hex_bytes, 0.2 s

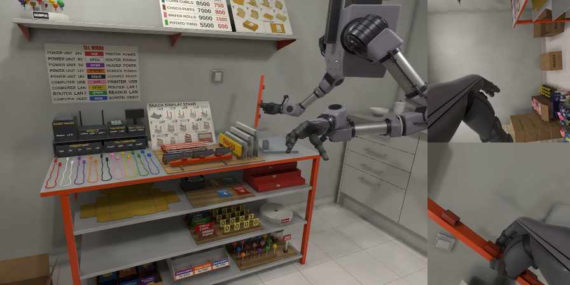R 319 301 1882, -99 -9 8, 6 21 98, 13, tips 15 30 124, 21 58 125, 5 58 125, -12 43 56, -28 40 51. L 300 280 827, -17 51 -84, 98 21 -6, 96, tips 15 12 123, 26 -105 124, 5 -106 125, -16 -106 122, -40 -102 103. Base. Camera 555, 1 29 96, 100 -2 0

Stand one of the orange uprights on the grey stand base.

7EC80F81E8E679E6C4FFF800800800800800800800800800800800800800800800800800800800800800000800800800800800800800800800800800800800800800800800800
